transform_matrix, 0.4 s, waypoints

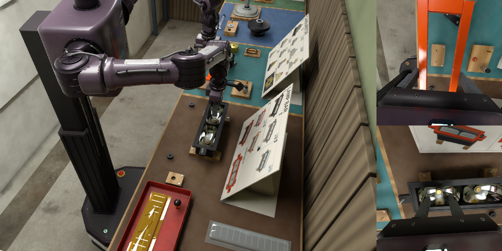R 469 73 102, 0 0 -100, -18 -98 0, 44. L 423 356 157, 0 0 -100, 98 -21 0, 97. Base. Camera 416 -850 950, -5 69 -72, 100 7 0
right matrix: 0.983 -0.182 0.000 0.469 -0.182 -0.983 0.002 0.073 0.000 -0.002 -1.000 0.102; gripper: 0.044
left matrix: 0.213 0.977 -0.004 0.423 0.977 -0.213 -0.001 0.356 -0.002 -0.003 -1.000 0.157; gripper: 0.097
base: 0.000 0.000 0.000

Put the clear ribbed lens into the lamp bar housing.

right matrix: 0.983 -0.182 -0.002 0.471 -0.182 -0.983 0.001 0.032 -0.002 -0.001 -1.000 0.139
left matrix: 0.213 0.977 -0.002 0.423 0.977 -0.213 0.001 0.356 0.000 -0.002 -1.000 0.158; gripper: 0.089
